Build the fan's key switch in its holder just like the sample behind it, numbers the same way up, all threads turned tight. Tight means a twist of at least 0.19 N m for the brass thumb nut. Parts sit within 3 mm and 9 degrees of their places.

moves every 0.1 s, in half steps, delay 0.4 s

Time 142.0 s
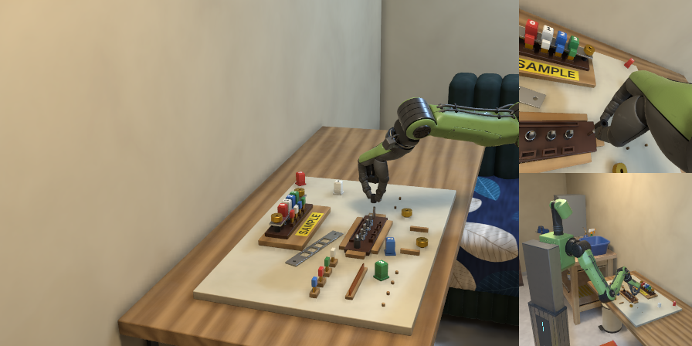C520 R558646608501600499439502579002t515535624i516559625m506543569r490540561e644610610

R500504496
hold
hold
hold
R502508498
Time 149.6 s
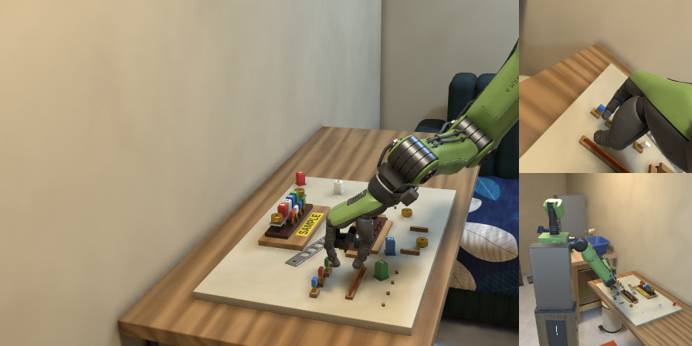C520 R533644523496600499402496520011t515529624i515565626m506544574r490540566e603608579

R502504497
hold
hold
R515512533502512501500t500501500i500498500
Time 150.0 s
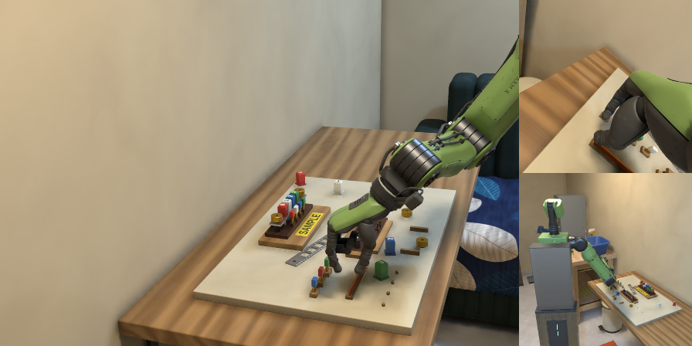C520 R533644520496600499402496518011t515529624i515565626m506544574r490540566e601608578

R528520568504522500500t501507498i501493498r500500499
R533520578504526500500t500502500i500497500r500500501
R530518569504524500500t501506498i501494498r500500499
R518512540503514502500t501510497i502490497m500500497r500500497
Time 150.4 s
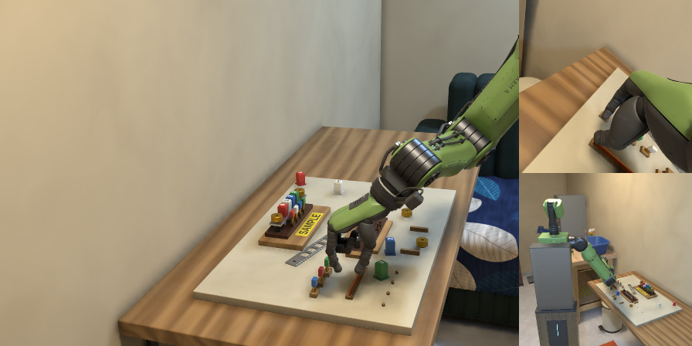C520 R533644520496600499402496518011t515529624i515565626m506544574r490540566e601608578

R507508511502506501500t500499501i500502501m500500501r500501500
Rt499495502m500500501r500500501
Ri498507502r500500502
R502510497
